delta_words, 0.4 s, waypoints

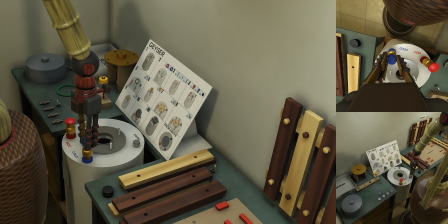R -201 884 1191, -1 100 -1, -73 0 68, 28. Base. Camera 986, 4 54 84, 100 -7 0

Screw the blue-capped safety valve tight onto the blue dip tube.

R right 1 up 1 away 1 cw 12 close 6 B499501500
